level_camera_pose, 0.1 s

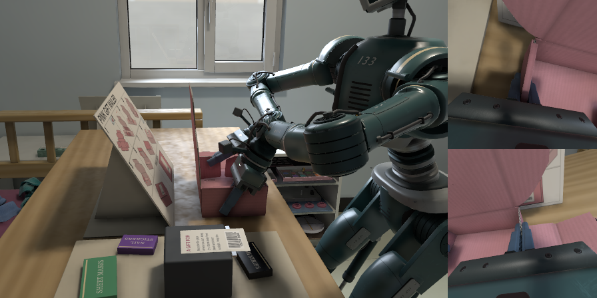R -28 400 1125, -86 48 -18, -20 0 98, 2. L 10 434 898, -50 87 -5, -11 0 99, 9. Base. Camera 458, 1 31 95, 100 -2 0
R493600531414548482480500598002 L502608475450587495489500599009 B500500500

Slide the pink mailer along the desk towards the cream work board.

R493600531415550482480500598017 L502609474449586495489500599007
